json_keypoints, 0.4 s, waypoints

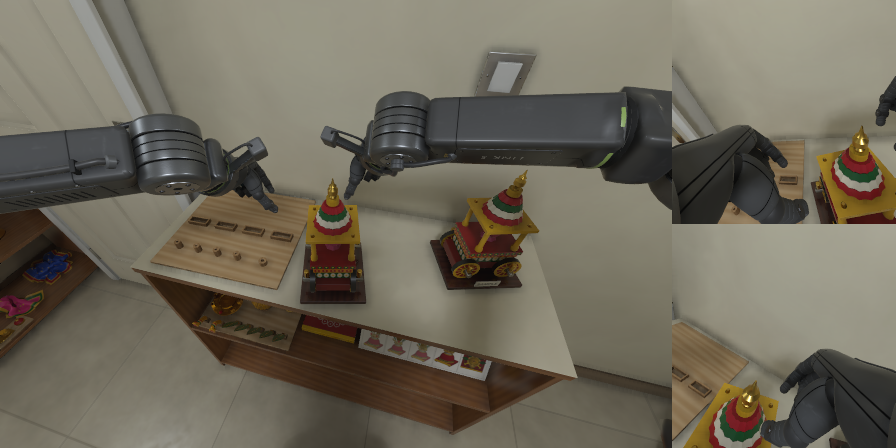R 547 -26 294, 7 32 -94, 98 -19 1, 22, tips 13 15 104, 13 63 105, 5 37 59, -8 34 53, -18 33 46. L 507 116 299, 12 -42 -90, -96 -26 0, 26, tips 13 -13 104, 13 -65 105, 6 -37 62, -8 -34 55, -18 -33 50. Base. Head 0 45. Camera 136 1 607, 70 0 -71, 0 -100 0
{"right": {"points": [538.6, -64.3, 407.3, 526.6, -21.7, 293.8, 567.6, -29.8, 294.2], "thumb": [13.1, 15.4, 104.5], "index": [12.6, 62.8, 105.0], "middle": [5.3, 36.7, 59.3], "ring": [-8.0, 34.1, 52.7], "little": [-18.4, 33.2, 45.9]}, "left": {"points": [493.1, 166.9, 406.4, 485.3, 110.1, 298.5, 529.3, 122.0, 298.7], "thumb": [13.1, -12.9, 104.5], "index": [12.9, -65.4, 105.3], "middle": [5.6, -36.8, 62.0], "ring": [-8.1, -33.6, 55.3], "little": [-17.7, -32.7, 49.8]}, "base": [0.0, 0.0, 0.000], "head": [0.001, 0.787]}

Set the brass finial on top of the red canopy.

{"right": {"points": [480.5, -117.9, 412.9, 469.0, -74.2, 299.8, 509.9, -82.8, 300.0], "thumb": [12.8, 15.5, 104.5], "index": [12.9, 63.6, 105.0], "middle": [5.3, 36.4, 61.9], "ring": [-8.0, 34.0, 55.6], "little": [-18.1, 32.5, 49.4]}, "left": {"points": [456.3, 166.6, 407.1, 448.2, 110.0, 299.2, 492.1, 121.9, 299.3], "thumb": [13.2, -13.0, 104.5], "index": [12.9, -66.0, 105.2], "middle": [5.6, -36.8, 62.1], "ring": [-8.1, -33.5, 55.2], "little": [-17.5, -32.6, 49.7]}, "base": [0.0, 0.1, 0.000]}
